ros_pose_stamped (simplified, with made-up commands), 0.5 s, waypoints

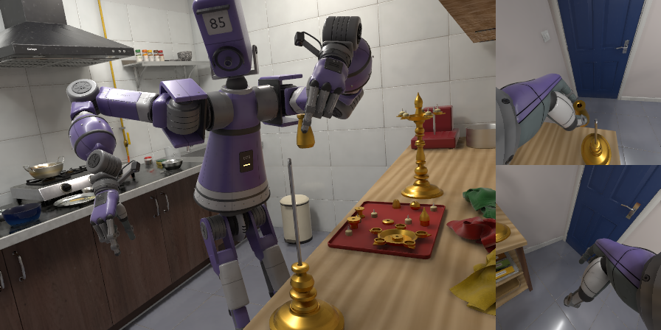R 202 -456 171, 14 21 -97, 82 -57 0, 52, tips 15 1 124, 15 93 125, 7 43 75, -10 40 66. L 569 -142 425, -24 -35 -91, -81 58 -1, 9, tips 16 -29 124, 16 -62 125, 7 -45 63, -10 -43 56. Base. Camera 1151 -591 505, -86 46 -19, 49 86 -12
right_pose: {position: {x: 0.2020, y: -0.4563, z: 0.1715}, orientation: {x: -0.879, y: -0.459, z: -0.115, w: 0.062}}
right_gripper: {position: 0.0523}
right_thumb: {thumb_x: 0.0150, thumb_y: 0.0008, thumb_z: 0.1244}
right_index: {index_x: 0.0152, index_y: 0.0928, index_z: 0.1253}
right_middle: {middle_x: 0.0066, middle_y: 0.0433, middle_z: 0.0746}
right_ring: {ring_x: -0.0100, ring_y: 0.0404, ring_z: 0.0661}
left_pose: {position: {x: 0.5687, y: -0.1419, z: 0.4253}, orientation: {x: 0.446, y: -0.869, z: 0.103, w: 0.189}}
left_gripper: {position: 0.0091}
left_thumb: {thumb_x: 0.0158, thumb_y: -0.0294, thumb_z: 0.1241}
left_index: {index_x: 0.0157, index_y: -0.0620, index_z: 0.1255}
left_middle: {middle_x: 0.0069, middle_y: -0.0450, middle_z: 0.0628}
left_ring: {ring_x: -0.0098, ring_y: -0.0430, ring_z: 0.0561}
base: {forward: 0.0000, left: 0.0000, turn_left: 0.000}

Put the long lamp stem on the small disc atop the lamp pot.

right_pose: {position: {x: 0.2018, y: -0.4563, z: 0.1716}, orientation: {x: -0.879, y: -0.459, z: -0.115, w: 0.061}}
right_gripper: {position: 0.0520}
right_thumb: {thumb_x: 0.0149, thumb_y: 0.0013, thumb_z: 0.1252}
right_index: {index_x: 0.0149, index_y: 0.0929, index_z: 0.1255}
right_middle: {middle_x: 0.0066, middle_y: 0.0433, middle_z: 0.0747}
right_ring: {ring_x: -0.0100, ring_y: 0.0404, ring_z: 0.0662}
left_pose: {position: {x: 0.5494, y: -0.1686, z: 0.4176}, orientation: {x: 0.446, y: -0.869, z: 0.103, w: 0.189}}
left_gripper: {position: 0.0000}
left_thumb: {thumb_x: 0.0198, thumb_y: -0.0642, thumb_z: 0.1081}
left_index: {index_x: 0.0222, index_y: -0.0269, index_z: 0.1074}
left_middle: {middle_x: 0.0069, middle_y: -0.0451, middle_z: 0.0629}
left_ring: {ring_x: -0.0098, ring_y: -0.0431, ring_z: 0.0561}
base: {forward: -0.0001, left: 0.0001, turn_left: 0.000}
